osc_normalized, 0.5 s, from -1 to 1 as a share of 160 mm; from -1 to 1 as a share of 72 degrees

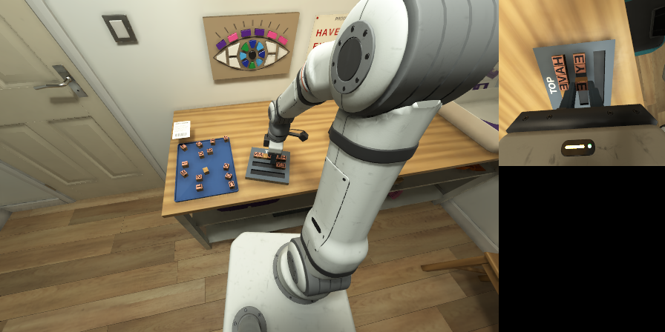R 444 70 72, 0 0 -100, -99 14 0, 23. Camera -3 153 620, 59 2 -80, 3 -100 0

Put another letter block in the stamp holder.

[0.002, -0.011, -0.042, 0.000, 0.000, 0.003, 1.00]
